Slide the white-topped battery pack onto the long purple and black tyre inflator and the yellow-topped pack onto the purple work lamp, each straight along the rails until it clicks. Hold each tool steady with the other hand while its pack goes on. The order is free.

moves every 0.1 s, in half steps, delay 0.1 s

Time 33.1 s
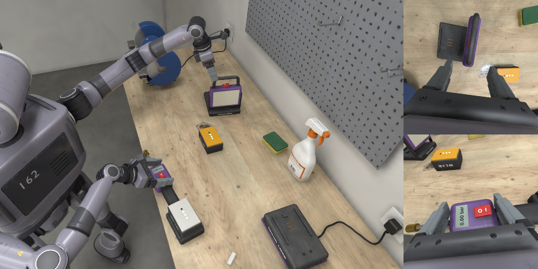C547 R471717406575550543550499414089e409688313 L513677502530595506516501401070e435661502

L517578508
L516570506
L515560504
L514550502
L512538501
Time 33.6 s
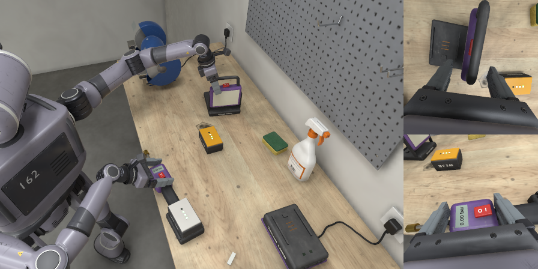C547 R471717406575550543550499414089e409688313 L518696504531595505517500401070e433665504

L509526500
L504514500
hold
L500500500
hold
R500498500501498502510 L500500500500500500460
L500500500500500500460
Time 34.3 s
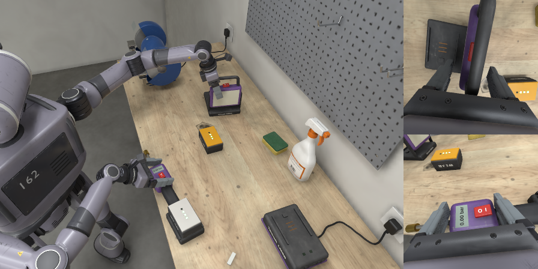C547 R471717406575550543550499414089e409688313 L519700504531595505517500401070e433666504

L500500500500500500460
hold
R499504498500500500500
R499502498500500500500 L500500500500500500460
L500498500500500500490
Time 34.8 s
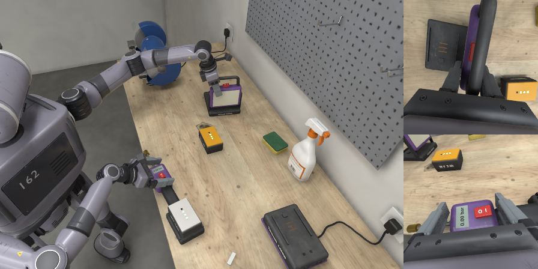C547 R471717406575550544551500414094e409688313 L519700504531595505517500401038e433666504

R497492497 L500490500500500500490
R491482495500502500500e503486497 L499480498500500500490
R482460489e503476488 L499460494500502500500
R473442484e504464479 L495444485500504500500
R465430481 L491430465502510499500
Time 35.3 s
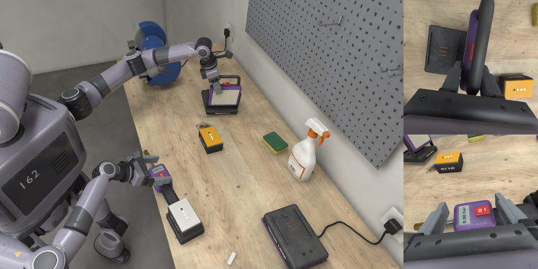C547 R468711404575550543550500413094e409686312 L519696504530595504516499401038e434665504

R462422478 L486428445501518497500
R459416477 L484428430501524497500
R458414475 L481430429502524499500
R462424478 L482430425502524499500
R470444483 L480434426502524499500e517474484
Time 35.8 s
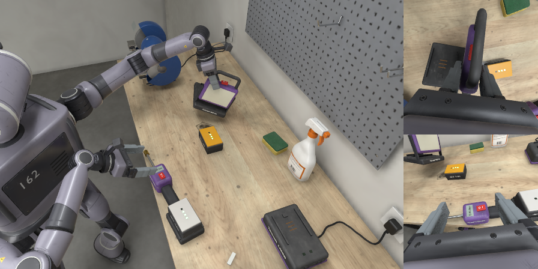C547 R458690399575550543550500413094e409675305 L516678488531595499498499400038e437662501

R483468492 L482440420500524500500e516474482
R494488496 L480448417500524500500e519480478
R499500498 L479460413502524499500
R500500500499500498500 L477464410502524499500
L475470406502522499500
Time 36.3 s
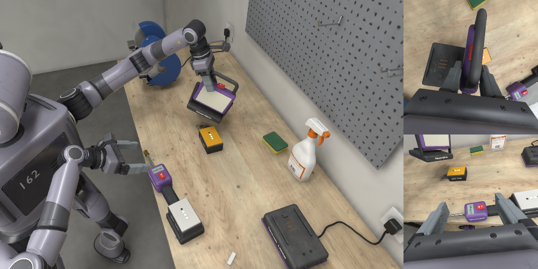C547 R455684397575550543550500413094e409670303 L511666466530595492476499403038e442657496

L475476406502522499500
L476488408502522499500
L476500408500520500500
L476512408500516500500
L476522408500516500500
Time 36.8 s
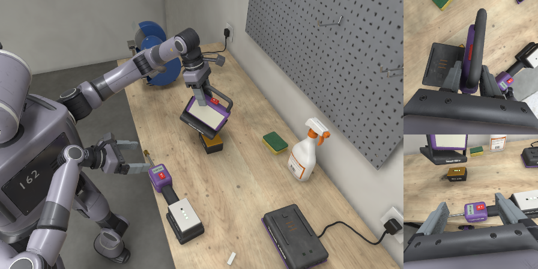C547 R455684397575550543550499413094e409670303 L505663441527595486458499409038e448655489

L476528412502514499500e514496478
L478532416501514497500
L477538418501512497500
L478548422502510499500
L481556428503506501500
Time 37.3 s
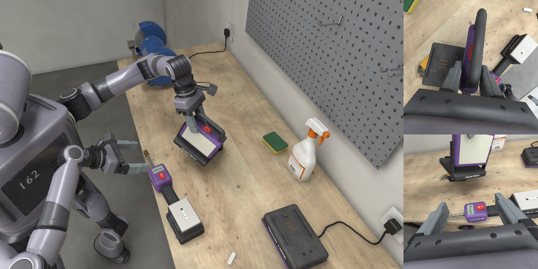C547 R455684397575550543550499413094e409670303 L500673418527595483447499415038e453655482

L481560428500506500500
L480560430500506500500
L482558436502506499500
L484552446502504499500
L487546457500504500500
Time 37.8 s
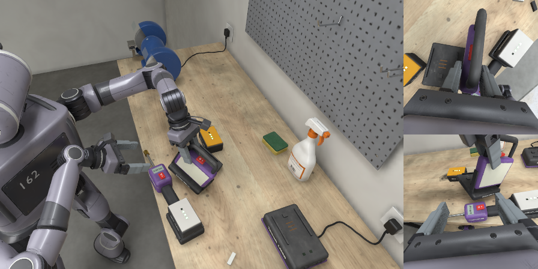C547 R455684397575550543550499413094e409670303 L496689400526595482443500418038e458660475

L488550473
L497552488
L501540497
L503528501
hold
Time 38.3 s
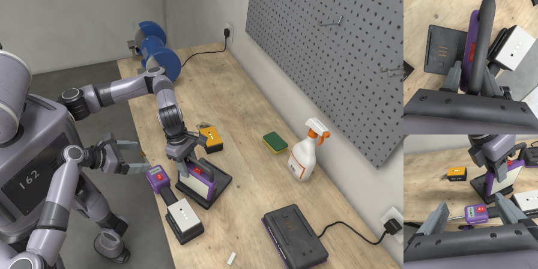C547 R455684397575550543550499413094e409670303 L494698395526595481442499419038e460663472

hold
hold
hold
R500500500500500500460 L501504502503500501540
R500500500500500500460 L501504502503500501540
R500500500500500500460 L501502502503500501540
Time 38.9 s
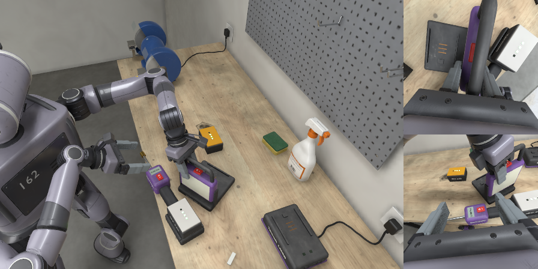C547 R455684397575550543550499413094e409670303 L494700395526595481442499419038e460664472

R500500500500500500460 L501502502501500502540
R500500500500500500485 L500502500501500502540
R500500500 L500500500503500501526
hold
L500500500500500500500
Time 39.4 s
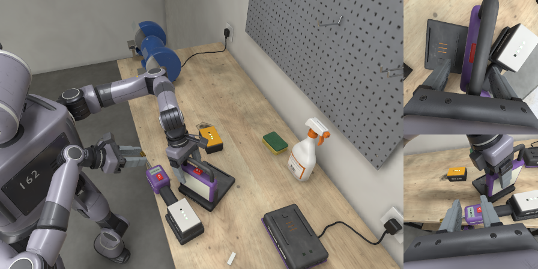C547 R455684397575549543550499413039e409670303 L494700395525595481442499419078e460664472

hold
hold
R504500498503502503500 L498492501
R509500496510502507500 L496480502
R518498492519502513500 L493462503497500499500
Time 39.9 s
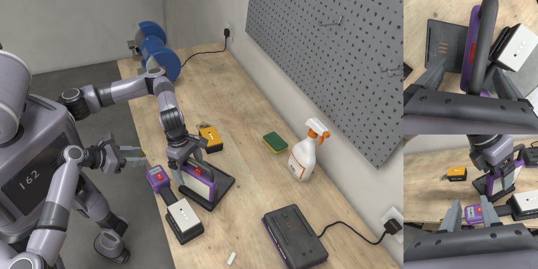C547 R455684397575550543550500413039e409671303 L494700395525595481442499419094e460664472

R530498484533504520500e488528477 L488444508
R541498479543508527500 L484430514
R547496477549508531500 L482422514
R549496478552508532500 L485424520502502499500
R551494477553508531500 L495428533499506498500
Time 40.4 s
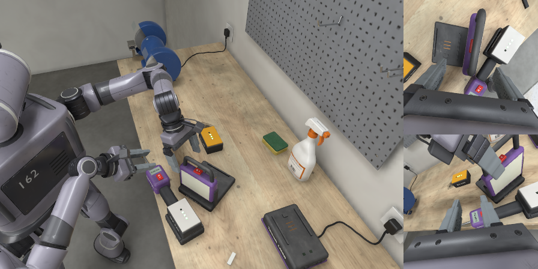C547 R464683393568549555542536416039e406679298 L491685398525595480442498419094e459658473

R551494477553508531500 L509442553497512499500
R549494478552508532500 L521460576497520497500
R551494477552508532500 L532478591496524495500
R550494475552508532500 L538496599494526496500
R550492475552508532500 L538516599494528496500
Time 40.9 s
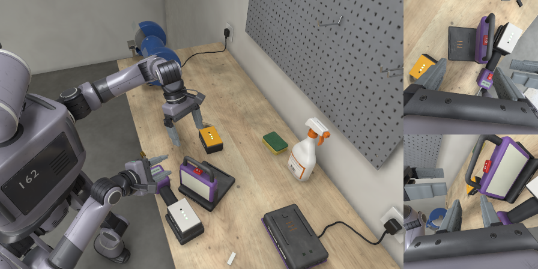C547 R477682387560537571519580443039e402690297 L493671413525593474431498427094e453657483

R550492475552508532500 L536532595495528494500
R547492477547508527500 L533548593495526494500
R536496482536506521500 L530560585496524495500
R524498489522504514500 L529570579497522497500
R511498495510502507500 L528576573497522497500
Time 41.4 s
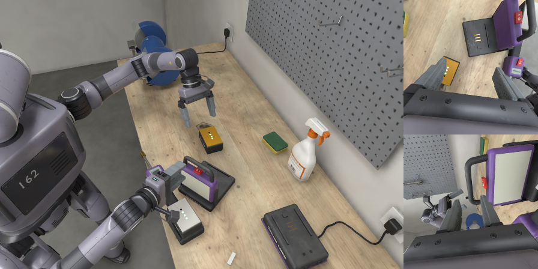C547 R489681381557520579492598481039e401698302 L502681438521591464416498446094e441664498

L526582572496520495500
L523586566496520495500
L520582559497516497500
L517566547497512497500
L511540530499508498500
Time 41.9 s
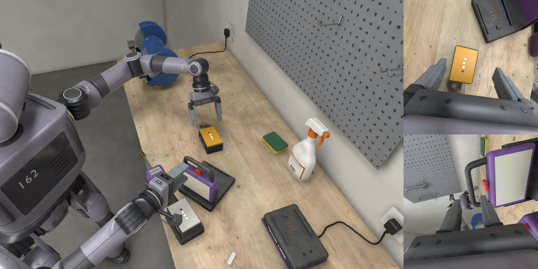C547 R490680380558518580489598486039e402698302 L509702457517589457408499462094e433667504

L505518511
L501506502
hold
hold
R508504514 L501516493
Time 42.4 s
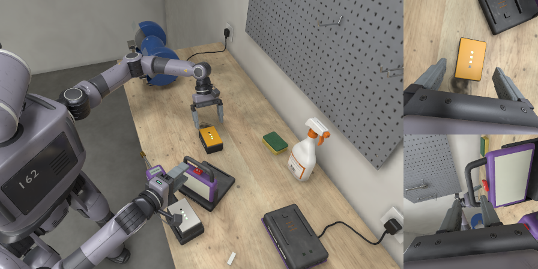C547 R490680380558518580489598486039e402698302 L510708461516588456406500465094e433668504

R517508528 L504534485
R525512541502500499500 L505552478
R528512542 L506560475
R525510541 L508558474499500498500
R524506533 L507548477
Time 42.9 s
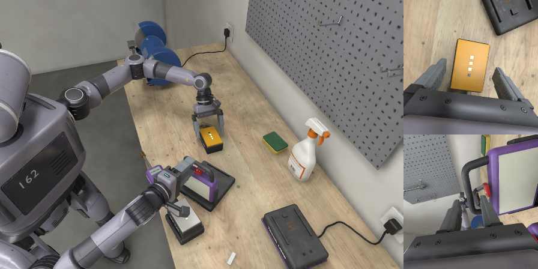C547 R496683388558517580490599486039e404697310 L511719456516588456406500465094e434669503

R518506525 L505534482
R512504517 L503524488
R506502508 L502512495
R503500503
L500500500
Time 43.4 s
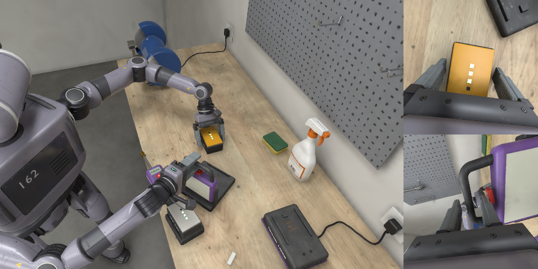C547 R499684394558517580490599486039e407695316 L512726453517588456406500465094e436671502

hold
R500500500499500498461 L500500500500500500460
L500500500500500500460
R500500500500500500500 L500500500500500500460
hold
L500500500500500500460
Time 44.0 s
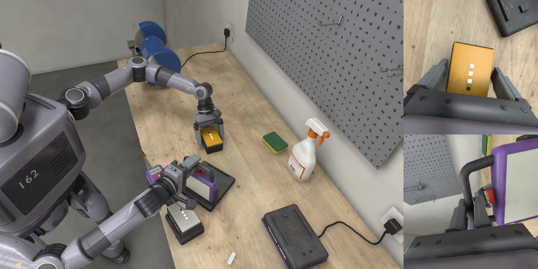C547 R499684394558517580490599486014e407695317 L513726453517588456406501465076e436671502

L500500500500500500490
L500498500498500501490
L500490500500500500490
L502476499
L504454494
L508440483498496501500
L516438458498490501500
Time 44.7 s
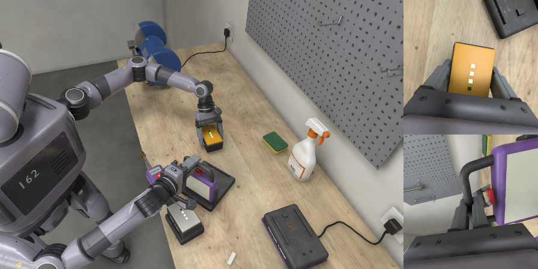C547 R499684394558517580490599486014e407695316 L513722453517588456406500465076e437671502

L525450434500484500500
L531460414500478500500
L534470406500476500500
L535476403499476498500
L535482403499476498500
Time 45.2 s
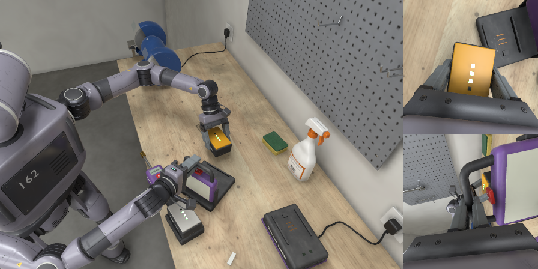C547 R499684394558517580490599486014e407695317 L520711435522588459413499451076e446671493

L535492403500474500500
L536498400500474500500
L536506400499474498500
L535510403499476498500
L534518406500476500500
